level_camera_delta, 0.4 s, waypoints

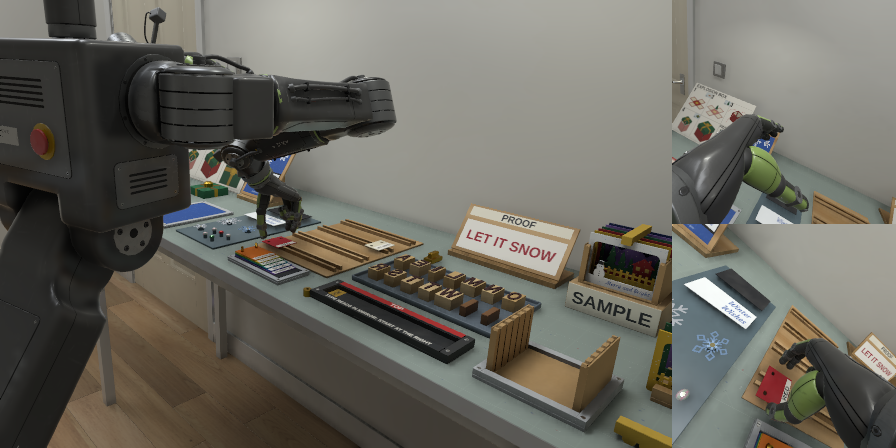R -119 365 1127, 1 100 0, 71 -1 70, 62, tips 15 8 125, 24 85 126, 7 85 126, -10 40 66, -21 39 59. L -262 55 1263, 86 51 8, -6 26 -96, 96, tips 15 12 123, 21 -106 124, 4 -106 125, -13 -107 122, -28 -104 102. Base. Camera 1229, 1 30 96, 100 -4 0

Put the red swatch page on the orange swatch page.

R500524501499500502501t500500500i500500500m500500500r500500500l500500500 L500500500500500500500
